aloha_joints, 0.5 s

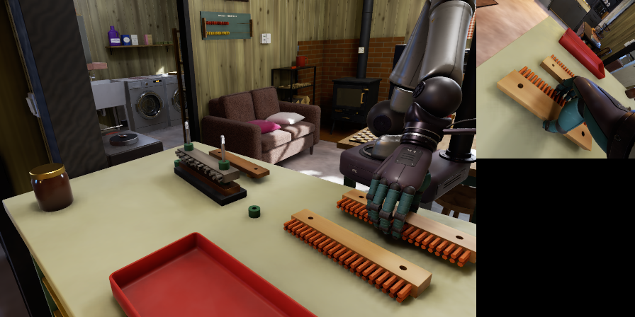R joints 78 -17 112 124 -12 18 44, 404 233 979, 0 -1 -100, 99 11 0, 64, tips 16 7 125, 21 86 126, 4 85 125, -13 83 121, -27 83 109. Torso joints 655. Base. Camera 916 449 1294, -54 -77 -35, -81 59 -4
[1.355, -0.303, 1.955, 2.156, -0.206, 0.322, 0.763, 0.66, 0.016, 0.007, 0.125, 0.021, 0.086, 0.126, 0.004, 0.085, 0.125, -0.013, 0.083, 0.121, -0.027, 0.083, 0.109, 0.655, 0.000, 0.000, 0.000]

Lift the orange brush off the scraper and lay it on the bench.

[1.436, -0.308, 2.044, 2.168, -0.249, 0.288, 0.815, 0.51, 0.016, 0.035, 0.121, 0.021, 0.071, 0.125, 0.005, 0.077, 0.124, -0.013, 0.078, 0.121, -0.027, 0.083, 0.109, 0.655, 0.000, 0.000, 0.000]
